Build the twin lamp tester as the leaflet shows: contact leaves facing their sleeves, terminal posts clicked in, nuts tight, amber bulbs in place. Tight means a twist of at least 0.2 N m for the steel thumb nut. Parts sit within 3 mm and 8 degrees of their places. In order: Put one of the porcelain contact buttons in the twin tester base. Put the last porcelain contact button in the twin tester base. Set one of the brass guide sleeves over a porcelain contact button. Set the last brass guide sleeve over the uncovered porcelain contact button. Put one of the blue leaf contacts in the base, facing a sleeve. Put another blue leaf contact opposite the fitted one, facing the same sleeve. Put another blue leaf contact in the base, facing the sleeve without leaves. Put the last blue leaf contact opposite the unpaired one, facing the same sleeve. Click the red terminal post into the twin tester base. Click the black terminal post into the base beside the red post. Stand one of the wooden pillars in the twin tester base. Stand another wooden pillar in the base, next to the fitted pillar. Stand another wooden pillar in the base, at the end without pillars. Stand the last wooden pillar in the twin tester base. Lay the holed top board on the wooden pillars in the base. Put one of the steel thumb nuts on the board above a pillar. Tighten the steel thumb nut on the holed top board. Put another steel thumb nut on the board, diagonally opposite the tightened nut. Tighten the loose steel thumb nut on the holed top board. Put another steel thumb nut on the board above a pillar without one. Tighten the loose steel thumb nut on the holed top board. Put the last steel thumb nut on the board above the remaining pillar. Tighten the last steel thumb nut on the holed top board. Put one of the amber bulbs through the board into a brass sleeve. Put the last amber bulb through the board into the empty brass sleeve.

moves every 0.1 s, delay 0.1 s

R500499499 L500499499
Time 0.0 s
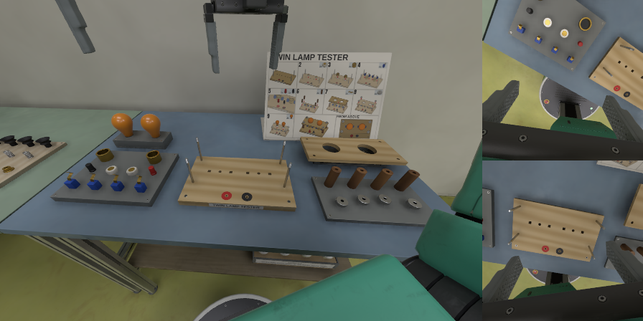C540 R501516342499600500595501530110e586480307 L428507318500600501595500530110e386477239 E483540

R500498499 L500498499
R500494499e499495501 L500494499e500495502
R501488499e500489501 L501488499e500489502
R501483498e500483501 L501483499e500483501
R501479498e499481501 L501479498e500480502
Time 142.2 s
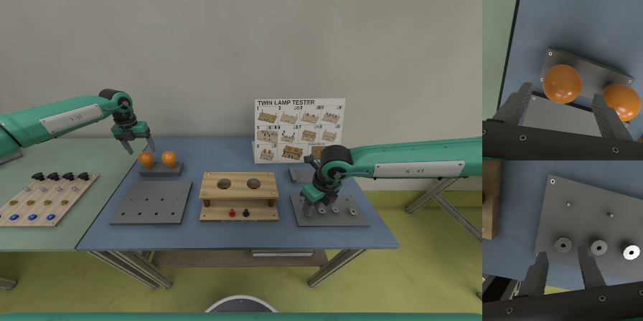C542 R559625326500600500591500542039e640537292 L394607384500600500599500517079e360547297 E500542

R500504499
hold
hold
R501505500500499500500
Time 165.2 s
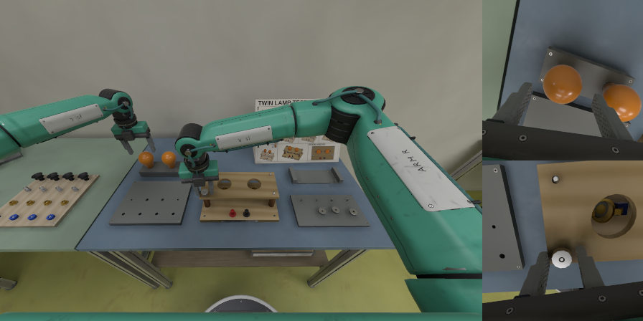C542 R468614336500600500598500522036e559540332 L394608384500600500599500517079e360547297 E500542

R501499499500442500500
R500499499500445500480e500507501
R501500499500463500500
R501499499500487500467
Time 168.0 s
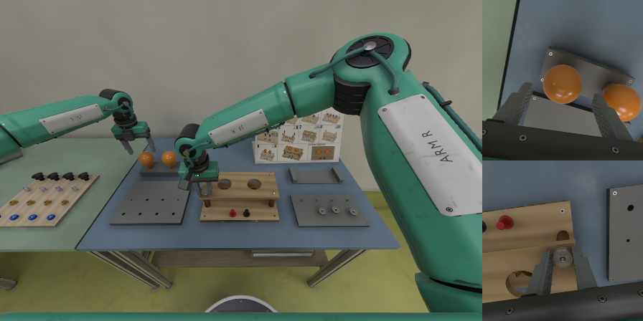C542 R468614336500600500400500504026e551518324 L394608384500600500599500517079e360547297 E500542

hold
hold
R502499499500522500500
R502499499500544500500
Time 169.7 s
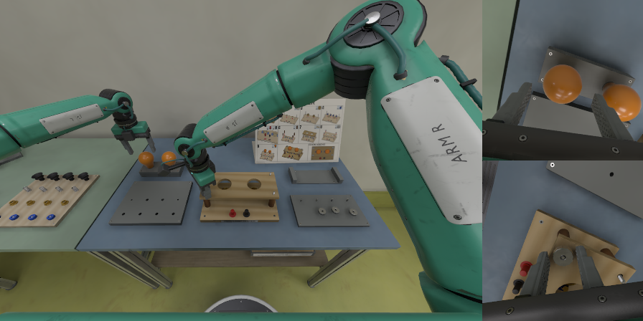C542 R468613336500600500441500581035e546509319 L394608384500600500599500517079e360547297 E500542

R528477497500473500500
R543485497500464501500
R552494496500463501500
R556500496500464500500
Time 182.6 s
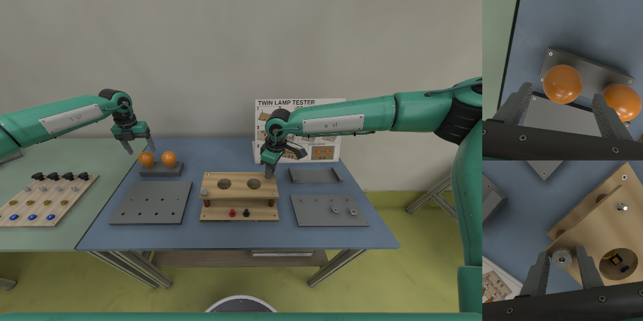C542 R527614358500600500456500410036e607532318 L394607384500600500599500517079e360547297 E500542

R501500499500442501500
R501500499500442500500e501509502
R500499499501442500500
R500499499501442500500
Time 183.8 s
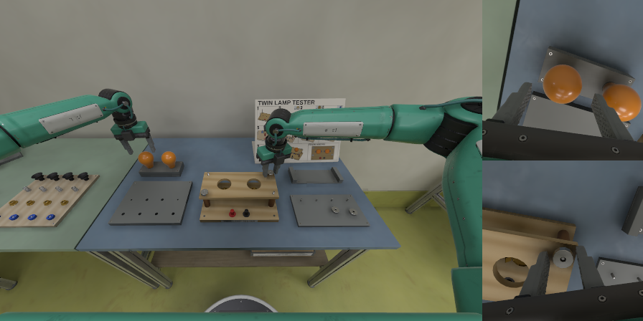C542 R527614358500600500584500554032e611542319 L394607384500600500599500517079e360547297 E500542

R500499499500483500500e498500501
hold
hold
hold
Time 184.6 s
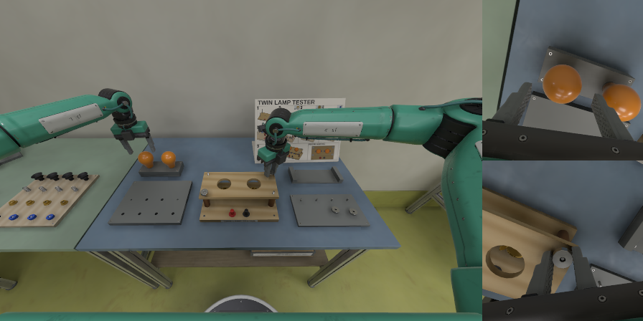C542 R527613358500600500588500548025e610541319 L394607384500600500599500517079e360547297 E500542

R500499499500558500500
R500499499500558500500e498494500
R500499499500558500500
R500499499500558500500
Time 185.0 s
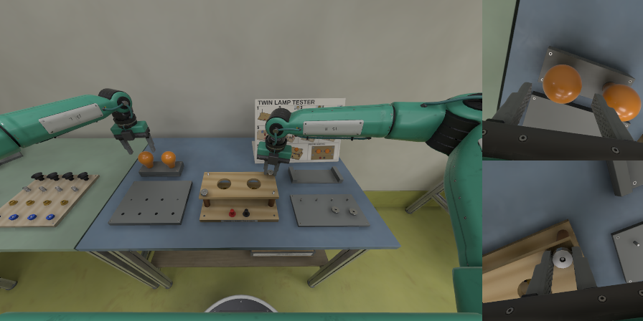C542 R527614358499600500591501458025e609537319 L394607384500600500599500517079e360547297 E500542

R500499499500558500500e497493500
R500499499500558500500
R500499499500558500500
R500499499500558500500e495494501
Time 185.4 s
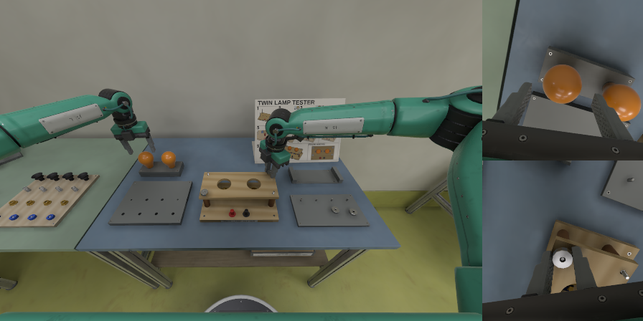C542 R527614358499600500539501408025e609535318 L394607384500600500599500517079e360547297 E500542

R500499499500558500500
R500499499500558500500e495491500
R500499499499558500500
R500499498499558500500e494490500
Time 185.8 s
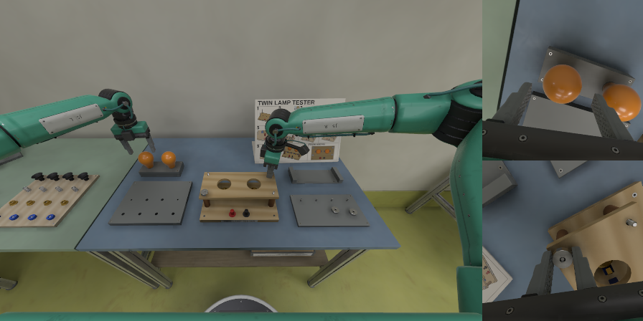C542 R527614358500600501459500409025e607532318 L394607384500600500599500517079e360547297 E500542

R500499498500558500500
R500499498500558500500
R500499498500557500500e493491500
R500499498500558500500
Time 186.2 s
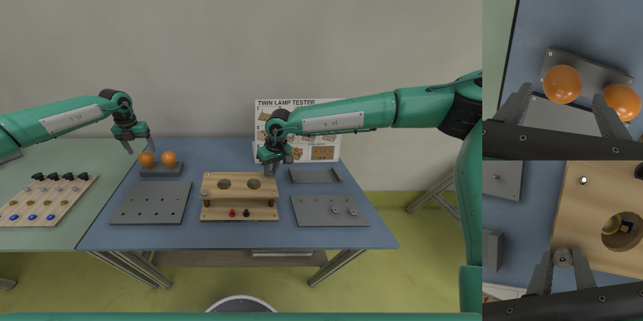C542 R527614358500600500402500479025e605526317 L394608384500600500599500517079e360547297 E500542

R500499498500558500500
R500499498500558500500e491489500
R500499498499558500500
R500499498499558500500
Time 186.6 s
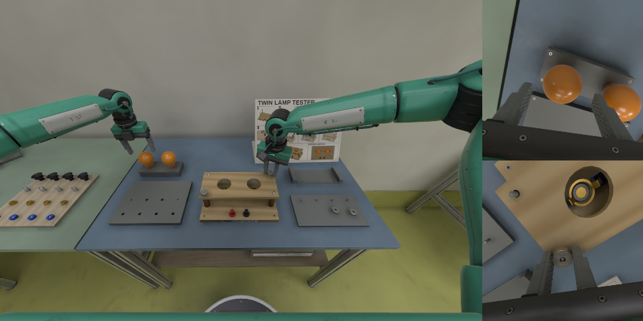C542 R527614358500600501413499550025e603522317 L394607384500600500599500517079e360547297 E500542

R500499498499558500500e489487499
R500499498500554500511
R500499498500536499500
R501499499500513500500
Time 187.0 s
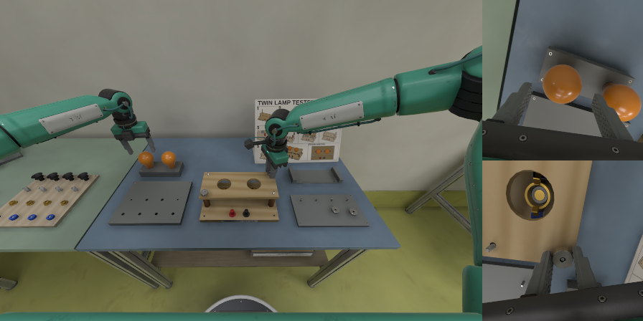C542 R527614358499600501477499597036e599516316 L394607384500600500599500517079e360547297 E500542

R501499500499482500500
R502499499500457500500
R502500499500445500500
R501499499500442500500
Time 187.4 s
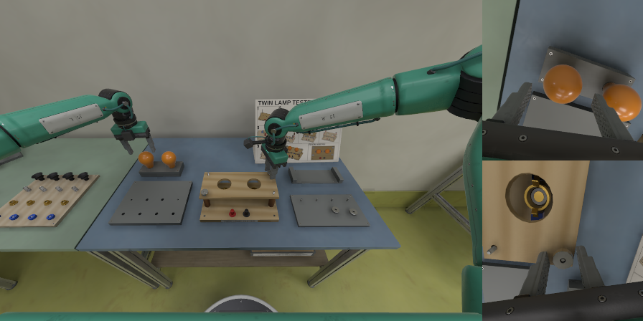C542 R527614358500600500462500592036e600518316 L394607384500600500599500517079e360547297 E500542

R500499499500442500500e507514503
R501499499500442501500
R501500499500442501500
R501499499501442501500e503512503
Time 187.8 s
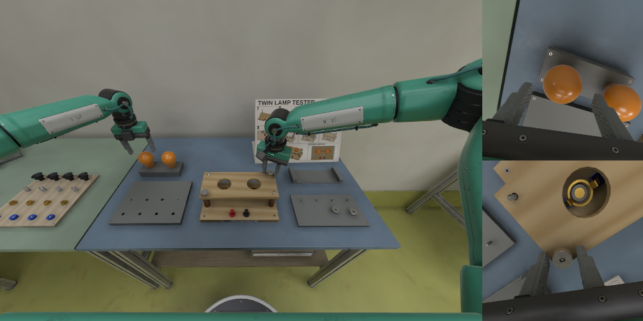C542 R527614358500600500406500534036e604524317 L394607384500600500599500517079e360547297 E500542

R501499499501442500500
R501499499501442500500
R501500499500443500500
R501500499500443500500e503511502
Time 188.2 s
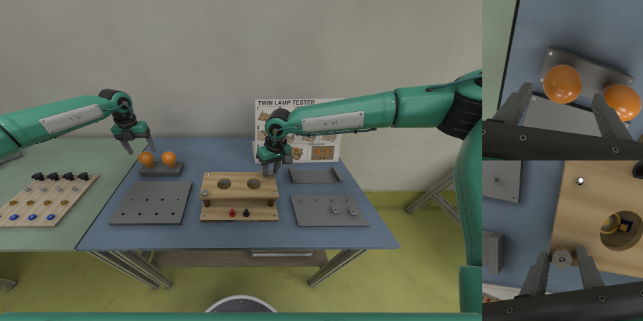C542 R527614358500600501412500453036e606529318 L394607384500600500599500517079e360547297 E500542

R500499499500442501500
R501499499500442500500
R501499500500442500500e502509502
R501500499500442500500
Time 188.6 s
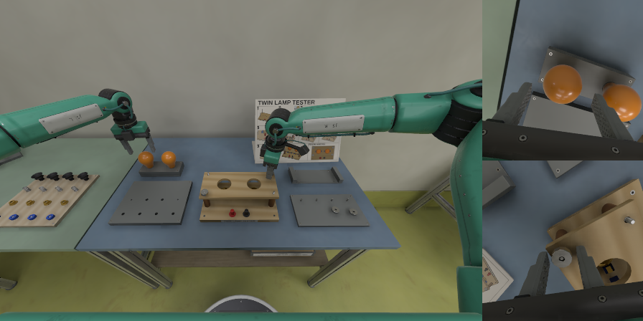C542 R527614358500600500485500401036e608534318 L394607384500600500599500517079e360547297 E500542

R501499499500442501500
R501499499500442500500e502508501
R501499499500442500500
R500499499500442500500
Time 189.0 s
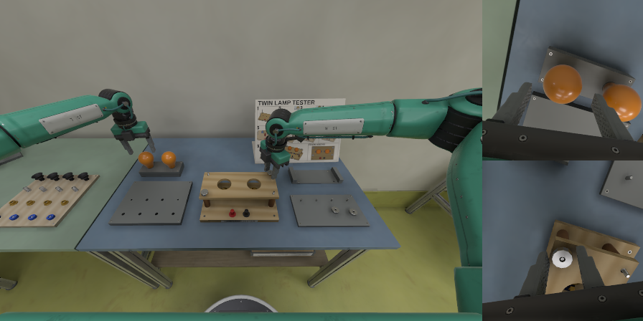C542 R527614358500600500564500423036e609537319 L394607384500600500599500517079e360547297 E500542

R500500499500442500500e500508502
R501499499500443501500
R501499499500443500500
R501499499500442500500e501506501
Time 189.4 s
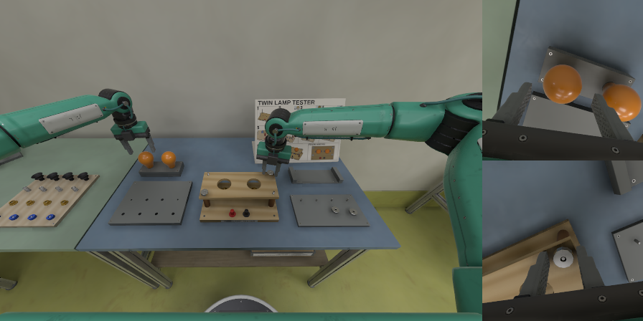C542 R527614358499600500600501495036e610540319 L394607384500600500599500517079e360547297 E500542

R501500499501442500500
R501500499500446500480
R501500499500463500500
R500498499500483500500
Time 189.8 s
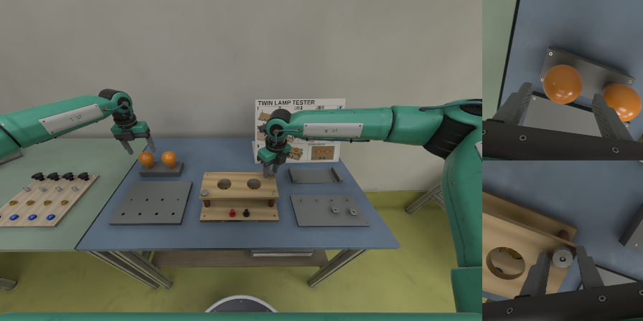C542 R527614358500600500574500567025e611542319 L394608384500600500599500517079e360547297 E500542

hold
hold
R500498499500523501500e498495500
R500498499500546500500
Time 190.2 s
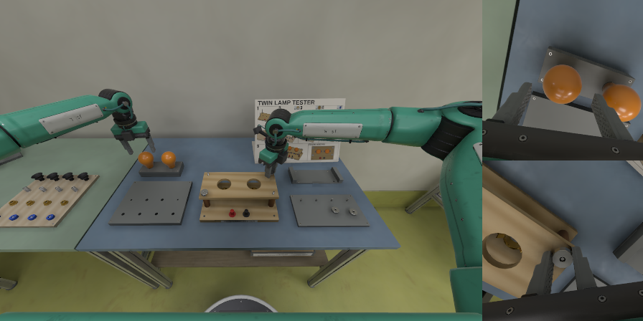C542 R527614358500600500569500573025e611542319 L394608384500600500599500517079e360547297 E500542

R500499499500557500500
R500498499500557500500
R500498499500558500500e498494500
R500498499500558500500
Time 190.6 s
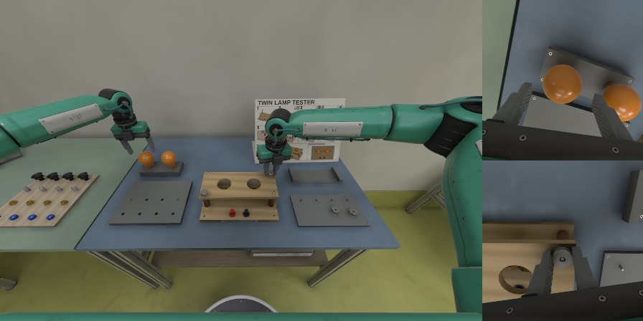C542 R527614358500600500600500509025e610540319 L394607384500600500599500517079e360547297 E500542

R500498499500558500500
R501498499500558500500e497493500
R501498499500558500500
R501498499500558500500
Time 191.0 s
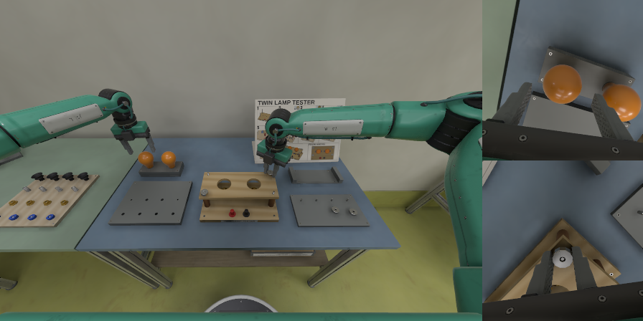C542 R527614358499600500574500432025e609537319 L394607384500600500599500517079e360547297 E500542

R501498499500558500500e496492500
R501498499500558499500
R501498499500558499500
R501498499500558500500e495492500
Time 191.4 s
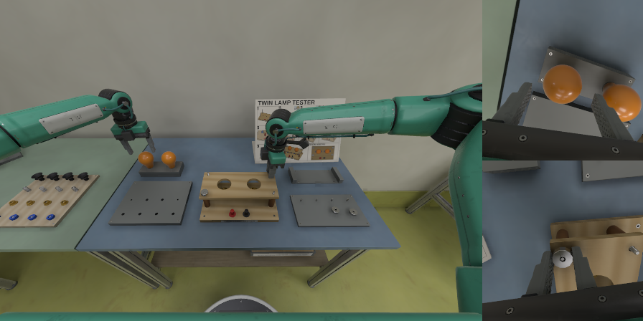C542 R527614358499600500499500400025e608534318 L394607384500600500599500517079e360547297 E500542

R501498499500558500500
R501498498500558500500
R501498498500558500500e494491500
R500498498500558500500
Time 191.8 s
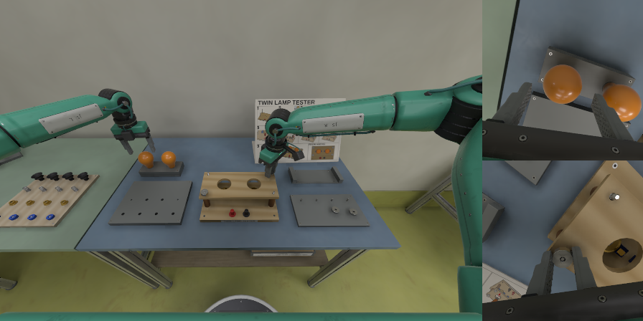C542 R527614358500600500426500433025e607530318 L394607383500600500599500517079e360547297 E500542

R500498498500558500500
R500498498499558500500e493490500
R500498498499558500500
R500498498500558500500
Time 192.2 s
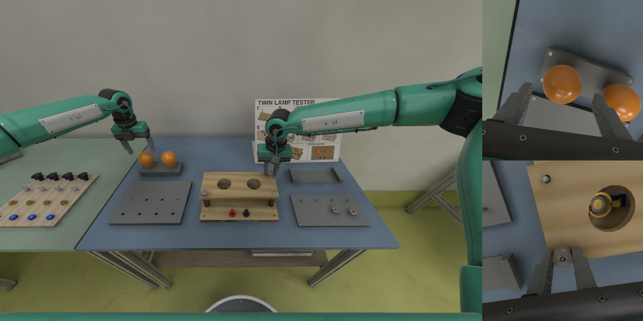C542 R527614358499600500402499521025e604524317 L394607383500600500599500517079e360547297 E500542

R500498498500557500500e491488499
R500498498500558500500
R500498498499558500500
R500498498499555500511
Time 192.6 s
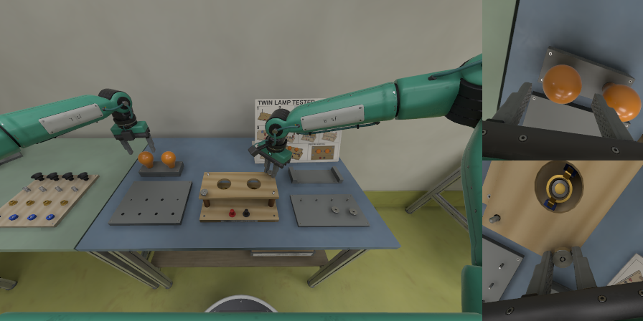C542 R527614358499600501450499587025e601519316 L394607383500600500599500517079e360547297 E500542

R500498498500536500500
R500498498500513500500
R501499499500482500500e500505503
R501500500500457500500
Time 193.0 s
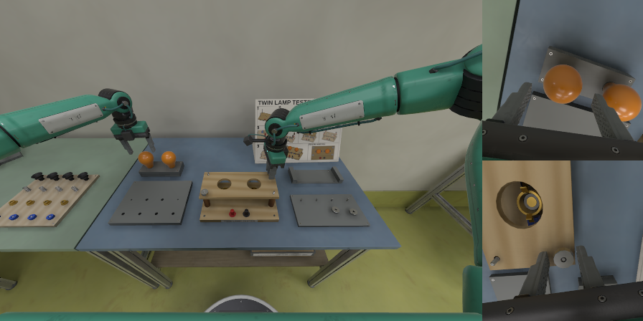C542 R527613358500600501487499599036e600517316 L394607384500600500599500517079e360546297 E500542

R501500500500444500500
R502500499500442500500
R501499499500442500500e506514503
R501499499500442501500
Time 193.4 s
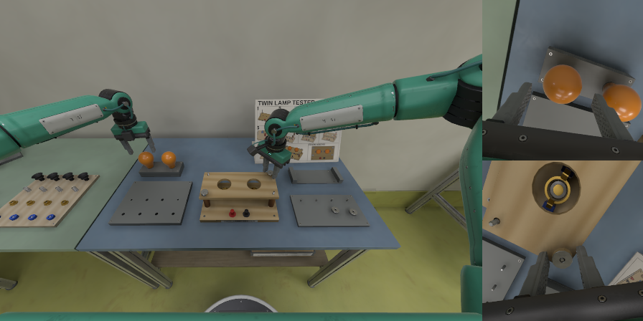C542 R527614358500600500428500569036e603522317 L394608384500600500599500517079e360547297 E500542

R501499499500442501500
R501500499501442501500e505512502
R501499499501442500500
R500499498501442500500
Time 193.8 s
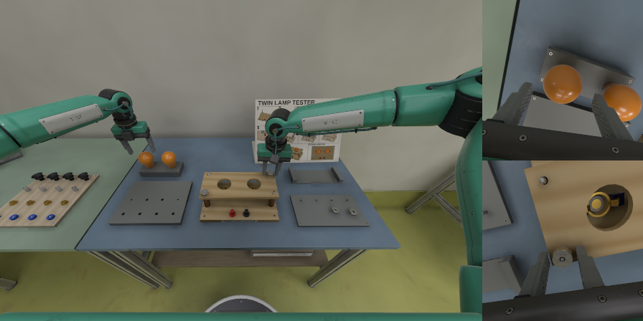C542 R527614358499600500402499483036e606528318 L394608384500600500599500517079e360547297 E500542

R500499499500442500500
R501500499500442500500e503511502
R501500499500442500500
R501499499500443500500
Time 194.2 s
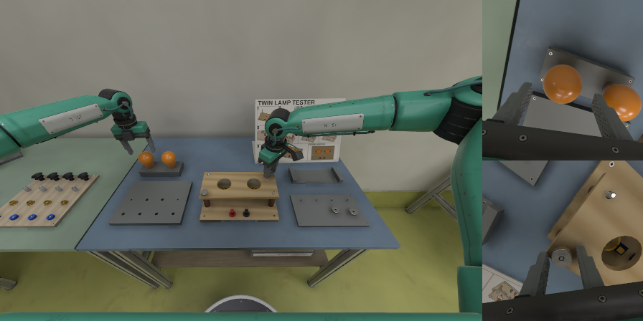C542 R527614358500600500438500421036e607531318 L394607384500600500599500517079e360547297 E500542

R501499499500442501500e501509502
R501499499500442501500
R501499499500442500500
R501499499501442500500
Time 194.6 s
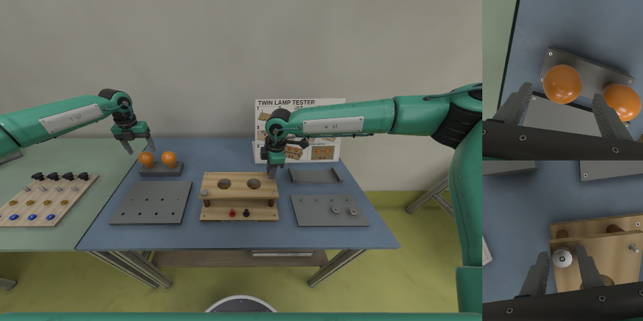C542 R527614358499600500517500401036e609534318 L394607384500600500599500517079e360547297 E500542

R501500499500442500500e500508502
R501499499500442500500
R500499499500443500500
R500499499500443501500e502508501
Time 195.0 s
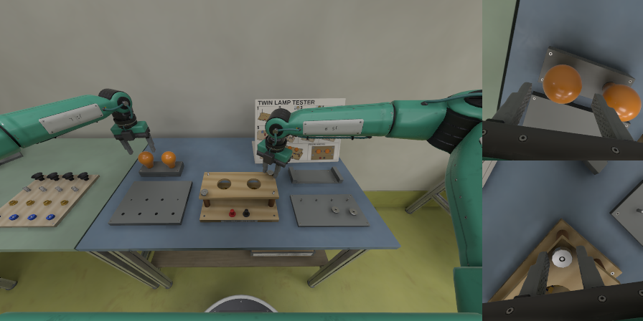C542 R527613358500600500590500455036e610539319 L394607384500600500599500517079e360547297 E500542

R501500499500442500500
R501499500500442500500
R501499499500442500500e500506501
R501499499500446500480
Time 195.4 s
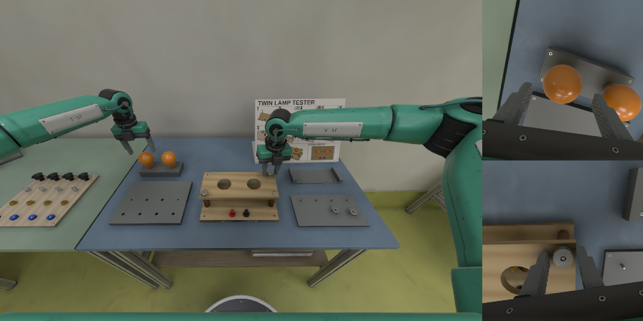C542 R527614358500600500597500526036e610541319 L394608384500600500599500517079e360547297 E500542

R501499499501463500500
R501499499501487500465
R501499499500518500500
R501499499500542500500e497495501
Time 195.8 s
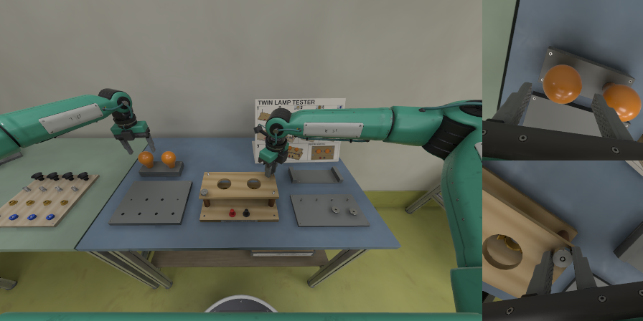C542 R527613358500600501572500569025e611542319 L394607384500600500599500517079e360547297 E500542

R501499499500554500500
R500499499500557500500
R500499499500557500500e496495501
R500499499500557500500
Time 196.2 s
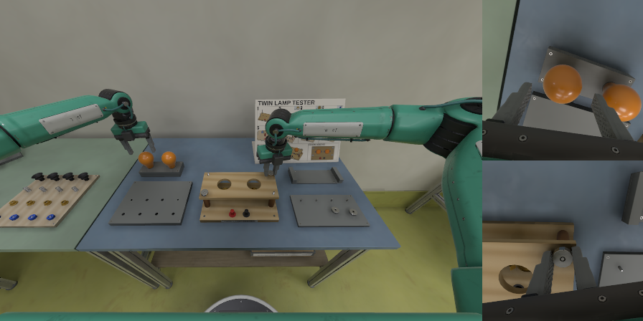C542 R527614358500600500600500500025e610540319 L394608384500600500599500517079e360547297 E500542

R500499499500557500500
R500499499500557500500e497493500
R500499499500557500500
R500499499500557500500
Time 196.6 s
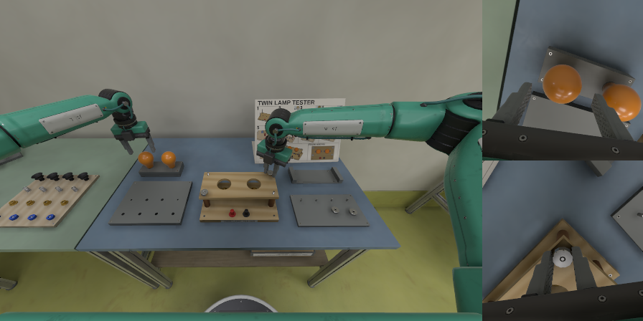C542 R527614358500600500575500434025e609537319 L394607384500600500599500517079e360547297 E500542

R500499499500557500500e497493500
R500499499500557500500
R500499499500557500500
R500499499500557500500e495492500
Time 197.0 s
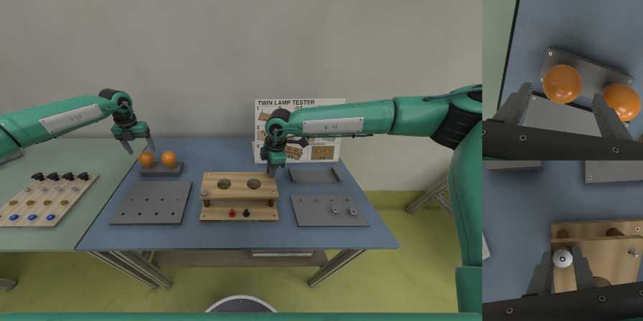C542 R527614358500600500503500400025e608534318 L394607384500600500599500517079e360547297 E500542

R500499499500557500500
R500499499500557500500
R500499499500557500500e496492500
R501499498500557500500
